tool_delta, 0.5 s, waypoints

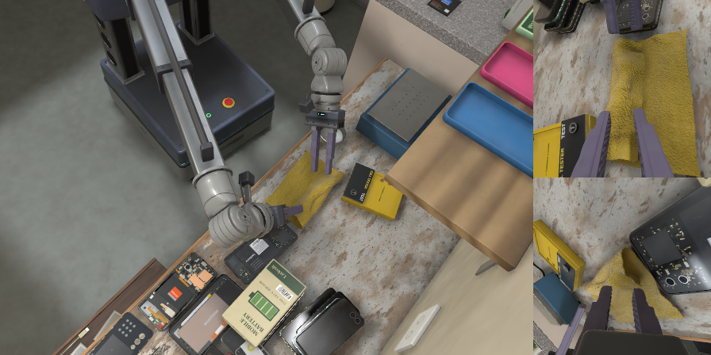R 124 929 411, 55 70 46, -81 58 10, 22. L 196 929 520, 1 70 -71, -80 43 41, 24. Camera 1740, 7 88 47, 100 -7 0

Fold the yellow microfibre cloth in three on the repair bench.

R500495499502498548500 L493489495469518485500
